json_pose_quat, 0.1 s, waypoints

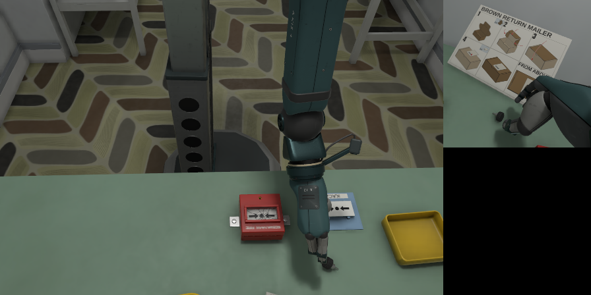R 201 -608 75, 33 -19 -92, -22 -97 13, 28, tips 15 17 124, 15 77 126, 6 43 74. Base. Camera 15 -859 701, -1 60 -80, 100 3 1
{"arm": {"position": [0.201, -0.608, 0.075], "rotation": [0.082, 0.976, -0.096, 0.177], "gripper": 0.028, "thumb": [0.015, 0.017, 0.124], "index": [0.015, 0.077, 0.126], "middle": [0.006, 0.043, 0.074]}, "base": [0.000, 0.000, 0.000]}

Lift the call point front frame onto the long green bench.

{"arm": {"position": [0.105, -0.520, 0.079], "rotation": [0.124, 0.992, 0.002, 0.029], "index": [0.015, 0.076, 0.126]}}
